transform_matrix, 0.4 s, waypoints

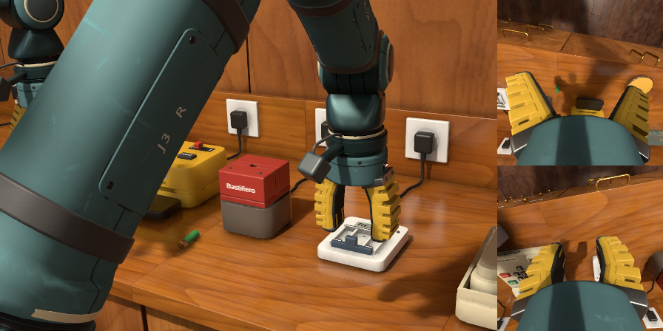R 582 -204 154, 3 0 -100, 0 100 0, 43. L 499 213 224, 0 0 -100, 0 100 0, 87. Camera -52 -467 490, 78 51 -35, 53 -85 -6
right matrix: -1.000 0.001 0.031 0.582 0.001 1.000 0.000 -0.204 -0.031 0.000 -1.000 0.154; gripper: 0.043
left matrix: -1.000 0.000 0.002 0.499 0.000 1.000 -0.002 0.213 -0.002 -0.002 -1.000 0.224; gripper: 0.087

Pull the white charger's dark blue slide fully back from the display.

right matrix: -0.998 -0.007 0.057 0.680 -0.007 1.000 0.004 -0.162 -0.057 0.003 -0.998 0.120; gripper: 0.000
left matrix: -1.000 0.000 0.000 0.487 0.000 1.000 0.000 0.263 0.000 0.000 -1.000 0.223
